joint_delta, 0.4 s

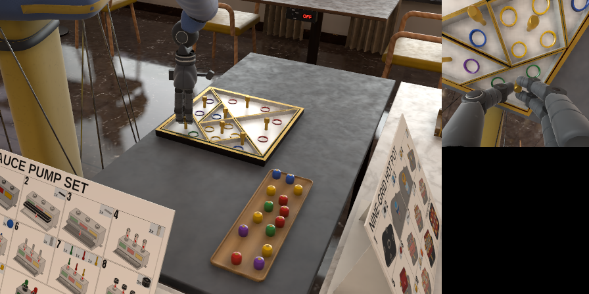R joints 82 47 -122 133 -66 -29 -98, 434 -244 54, -1 -2 -100, -1 -100 2, 2, tips 0 -13 176, 15 11 178, -15 11 178. Torso joints 835. Base. Camera 590 -1496 737, -3 85 -53, 100 5 2

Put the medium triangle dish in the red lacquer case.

R499500500498501499498512t500493500i500508500m500507500 B500500500
